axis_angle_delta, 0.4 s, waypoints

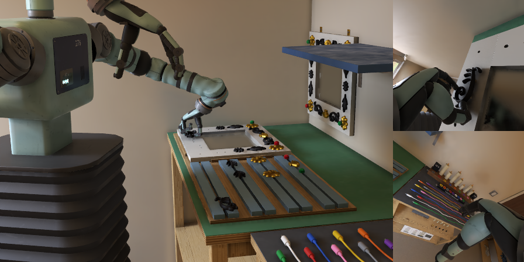R 398 -394 394, 0 0 -100, 100 0 0, 81, tips 13 -10 103, 18 89 104, 3 90 105. L 241 564 30, -4 -7 -100, 98 -20 -3, 17, tips 13 -19 90, 14 -59 92, 5 -38 52. Base. Camera 638 -1148 495, -21 95 -24, 98 21 -3

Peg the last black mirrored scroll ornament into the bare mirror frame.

right position: 0.0 0.0 0.0
left position: 0.0 0.0 -0.4; gripper: 0.2; thumb: 0.0 -0.3 -0.1; index: 0.0 0.3 -0.1; middle: 0.0 0.0 0.0
base: 0.0 0.0 0.0
